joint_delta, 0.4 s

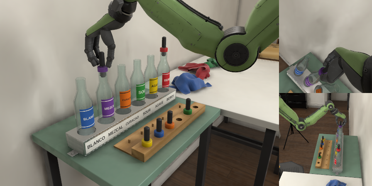R joints 32 6 93 -88 8, 628 -209 1059, 0 0 -100, 99 -17 0, 30, tips 15 23 124, 21 68 125, 4 69 125, -13 62 122. Torso joints 844. Base. Camera 330 396 1237, 27 -88 -38, -96 -29 -1

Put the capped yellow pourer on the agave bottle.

R538499563399496534t500484500i500518500m500517500r500524500 B500500500
